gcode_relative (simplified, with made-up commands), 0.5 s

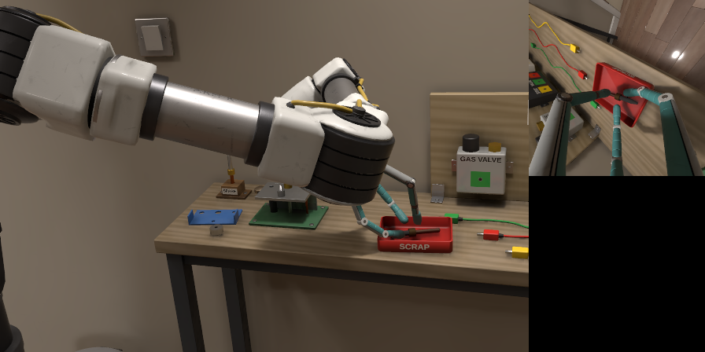R 608 -417 37, 36 -45 -82, -4 87 -49, 29, tips 0 -21 199, 18 11 200, -18 11 200. Base. Camera -429 -867 597, 75 55 -37, 55 -83 -10

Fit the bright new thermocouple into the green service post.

G91 G1 X-0.6 Y8.1 Z72.4 A1.3 B-0.7 C1.0 S15.5
M100 (thumb) 0.0 6.3 -0.8
M100 (index) -8.5 -6.1 -2.1
M100 (middle) 9.2 -5.1 -2.0
